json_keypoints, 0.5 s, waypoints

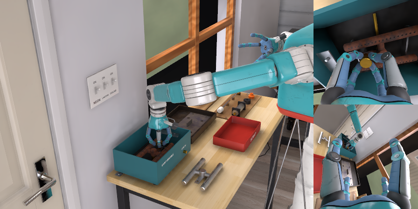R 341 -11 349, 34 94 -7, 94 -33 9, 126, tips 0 -73 123, 72 0 123, 0 72 123, -72 0 123. L 466 451 69, 0 0 -100, -66 75 0, 22, tips 0 17 123, 17 0 123, 0 -18 123, -18 0 123. Base. Camera -396 1367 824, 62 -66 -42, -74 -67 -4
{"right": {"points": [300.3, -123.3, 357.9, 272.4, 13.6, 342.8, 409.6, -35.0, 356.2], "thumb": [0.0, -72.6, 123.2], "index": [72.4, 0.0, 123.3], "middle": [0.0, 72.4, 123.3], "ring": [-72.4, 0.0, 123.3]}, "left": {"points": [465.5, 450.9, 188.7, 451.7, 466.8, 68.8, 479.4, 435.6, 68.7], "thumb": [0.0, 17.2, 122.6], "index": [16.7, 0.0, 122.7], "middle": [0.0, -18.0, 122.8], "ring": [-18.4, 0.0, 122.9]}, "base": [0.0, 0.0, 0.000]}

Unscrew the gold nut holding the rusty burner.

{"right": {"points": [300.3, -123.6, 357.6, 272.5, 13.2, 342.5, 409.6, -35.3, 356.0]}, "left": {"points": [466.1, 449.9, 190.0, 444.4, 466.7, 70.0, 487.5, 433.9, 69.9], "thumb": [0.0, 24.0, 123.0], "index": [23.9, 0.0, 122.9], "middle": [0.0, -23.1, 122.5], "ring": [-23.5, 0.0, 122.8]}, "base": [0.2, 0.0, 0.000]}
